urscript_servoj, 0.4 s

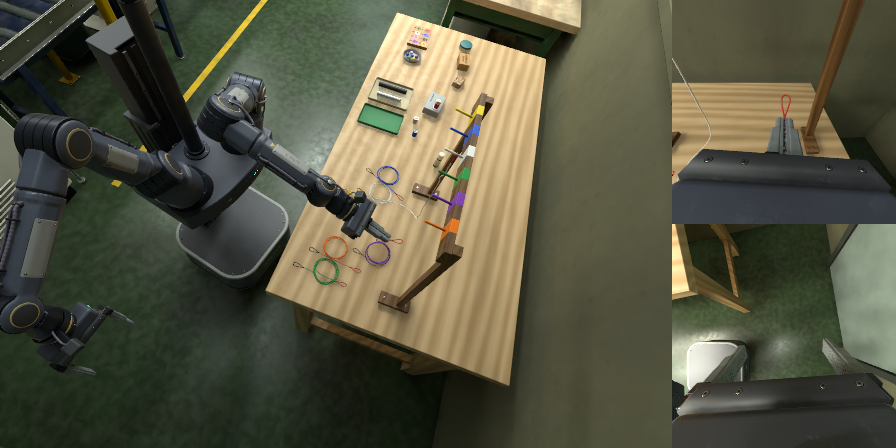R joints 27 8 -39 84 17 66 -78, 305 -599 224, 34 3 -94, 10 -99 0, 110. L joints -63 76 -69 82 -25 -1 73, 706 7 212, 93 9 -36, 8 -100 -3, 1. Torso joints 458. Camera 729 -442 1080, -17 42 -89, 85 53 9
servoj([0.4798, 0.1406, -0.6821, 1.4693, 0.3053, 1.1477, -1.3692]) # right
rq_move(0) # right
servoj([-1.0979, 1.3188, -1.2048, 1.4288, -0.4322, -0.0114, 1.2824]) # left
rq_move(252) # left
set_torso([0.458])

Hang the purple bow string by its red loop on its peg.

servoj([0.4789, 0.1413, -0.6814, 1.4695, 0.3054, 1.1466, -1.3678]) # right
servoj([-1.2249, 1.5880, -1.5934, 1.4954, -0.1982, -0.1153, 1.4145]) # left
rq_move(254) # left
